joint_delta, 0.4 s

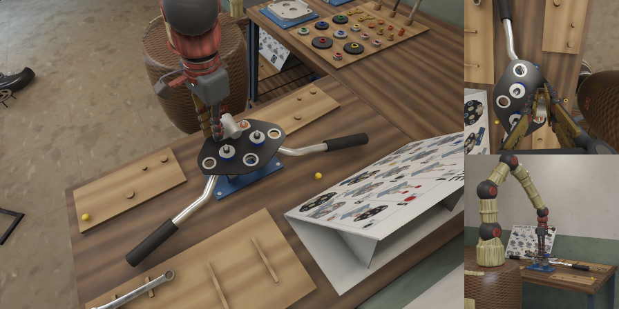R joints 14 -4 35 111 0 38 -114, 440 -99 990, -1 0 -100, -98 -18 1, 13. Torso joints 245. Camera 807 -197 1422, -54 20 -82, 43 90 -7

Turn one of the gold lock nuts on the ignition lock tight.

R502497500503502500701495
